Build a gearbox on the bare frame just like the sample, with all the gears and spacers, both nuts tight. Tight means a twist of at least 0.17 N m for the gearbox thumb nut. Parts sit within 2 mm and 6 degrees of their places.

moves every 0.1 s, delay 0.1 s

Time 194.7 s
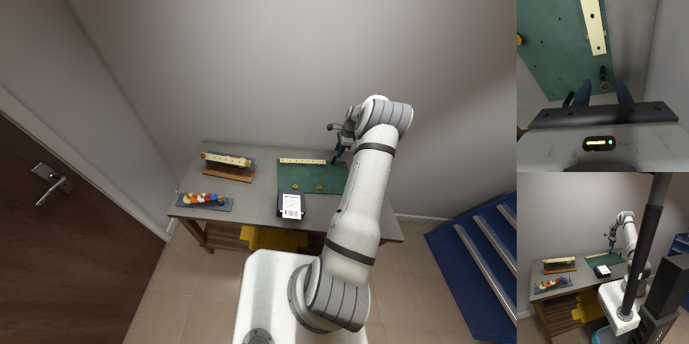C551 R608662419500600500514500599043e577561342 E508551

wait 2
R500505500500500500486
R500511500
R500518500
R500522500
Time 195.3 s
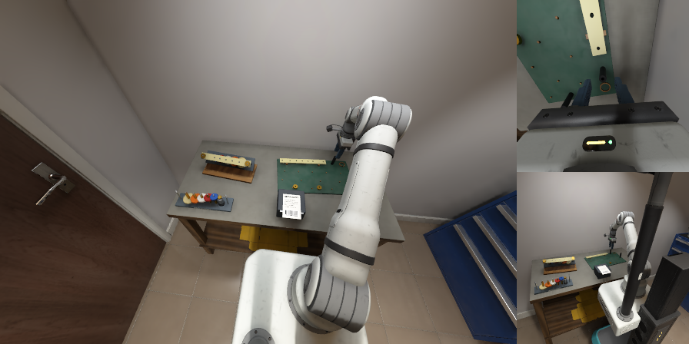C551 R608664419500600500514500599041e577562343 E508551

R499523500
R500521500
R500514500
R500508500
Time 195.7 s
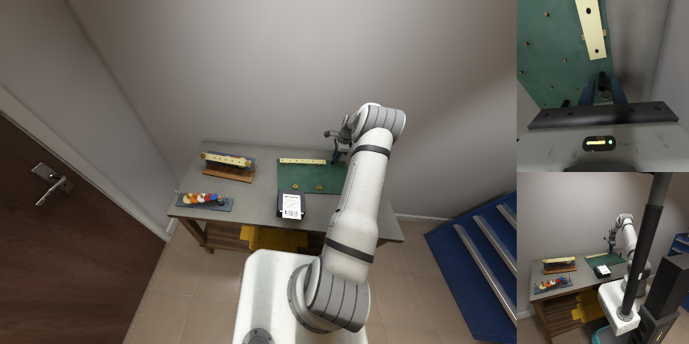C551 R608673419500600500514500599029e578567345 E508551

R500503500
hold
hold
hold
